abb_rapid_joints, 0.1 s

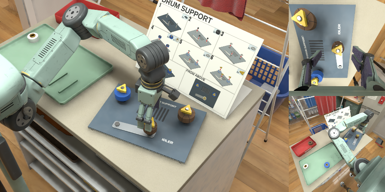R joints -8 114 72 105 62 100 -30, 502 -341 103, 0 0 -100, -96 -28 0, 87. Torso joints 579. Base. Camera -75 -801 980, 52 44 -73, 65 -76 0
MoveAbsJ [-7.6,113.7,72.2,104.8,62.2,99.6,-29.7], vmax, fine, tool0;
g_MoveTo 87.1;
Set_torso [579.0];
Set_base [0.0,0.0,0.0];

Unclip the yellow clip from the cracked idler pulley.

MoveAbsJ [-7.8,112.8,73.2,106.2,63.2,98.4,-29.8], vmax, fine, tool0;
g_MoveTo 47.1;
Set_base [-0.2,-0.1,0.0];
